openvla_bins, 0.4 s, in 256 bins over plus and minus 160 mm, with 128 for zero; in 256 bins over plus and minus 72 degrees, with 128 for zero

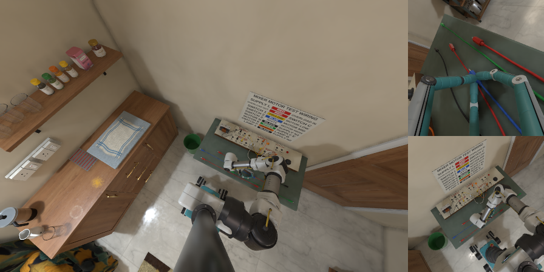R 418 348 1182, 73 59 36, -50 10 86, 1, tips 0 -5 196, 8 1 197, -9 0 197. Base. Camera 1992, 0 -42 -91

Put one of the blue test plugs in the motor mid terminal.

127 120 116 128 128 128 26 128 128 128 126 128 127 130 127 127 128 128 128
